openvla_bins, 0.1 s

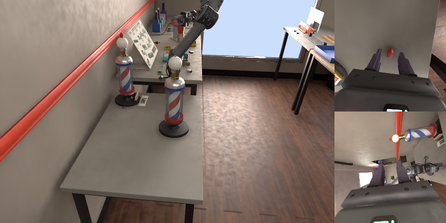R 60 -618 1678, -66 40 -63, -1 84 54, 34. L 42 -85 1590, 0 85 53, 51 -46 73, 46. Base. Camera 822, 0 -84 -54

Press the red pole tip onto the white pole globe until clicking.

128 128 128 128 128 128 93 128 133 131 128 128 128 125 128 128 128
